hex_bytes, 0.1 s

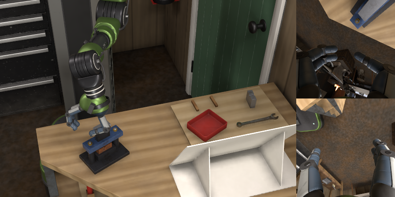R -561 1101 1055, 0 100 0, -8 0 -100, 126, tips 0 -75 146, 12 74 147, -12 74 147. L -205 1081 1030, -38 91 -16, 90 33 -28, 37, tips 0 28 129, 12 -26 130, -12 -26 130. Base. Camera 1285, 0 67 74, 100 0 0

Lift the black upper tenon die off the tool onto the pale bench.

8008008008008008000008008008008008008008008008008CF81780C7A78C092DC188008788328007C481A8007C481A800800800
